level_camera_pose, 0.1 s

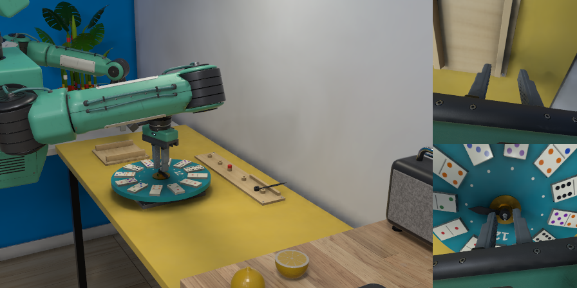R -166 622 1562, -1 100 0, -73 0 69, 25. L -348 616 1941, 0 100 0, -46 0 89, 42. Base. Camera 1461, 0 33 94, 100 0 0
R459656641499600500427500569025 L413654735500600500454500589042 B500500500

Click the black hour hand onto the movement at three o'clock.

R458657641
